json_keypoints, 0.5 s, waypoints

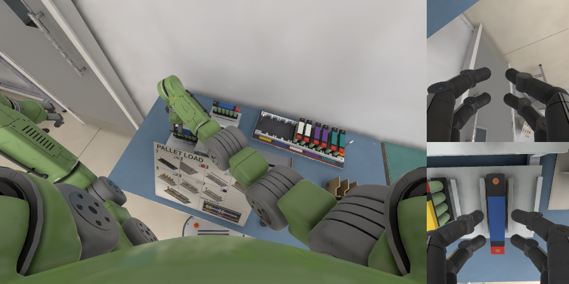R 545 151 128, 0 0 -100, -95 31 0, 33, tips 18 -24 147, 18 24 147, -18 24 146, -18 -24 147. L 399 520 382, 38 32 -87, -65 76 0, 17, tips 18 16 146, 18 -17 147, -18 -17 146, -18 16 146. Base. Head 0 62. Camera 98 3 825, 47 0 -88, 0 -100 0
{"right": {"points": [544.6, 150.7, 248.2, 569.6, 142.9, 128.2, 519.6, 159.4, 128.3], "thumb": [18.4, -24.3, 146.7], "index": [18.4, 24.4, 146.6], "middle": [-18.4, 24.3, 146.5], "ring": [-18.4, -24.3, 146.6]}, "left": {"points": [353.5, 481.2, 486.5, 387.3, 533.8, 382.4, 411.1, 505.7, 382.5], "thumb": [18.1, 16.3, 146.4], "index": [18.4, -16.5, 146.7], "middle": [-18.4, -16.6, 146.4], "ring": [-18.4, 16.0, 146.1]}, "base": [0.0, 0.0, 0.000], "head": [0.000, 1.082]}

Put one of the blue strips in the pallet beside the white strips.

{"right": {"points": [545.2, 149.9, 228.2, 566.1, 143.5, 108.1, 524.4, 157.3, 108.2], "thumb": [18.4, -19.3, 146.7], "index": [18.4, 19.4, 146.6], "middle": [-18.4, 19.3, 146.5], "ring": [-18.4, -19.3, 146.7]}, "left": {"points": [353.6, 481.2, 486.5, 387.1, 534.0, 382.4, 411.1, 505.8, 382.4], "thumb": [18.1, 15.8, 146.5], "index": [18.4, -16.6, 146.6], "middle": [-18.4, -16.7, 146.3], "ring": [-18.4, 16.0, 146.0]}, "head": [0.003, 1.081]}
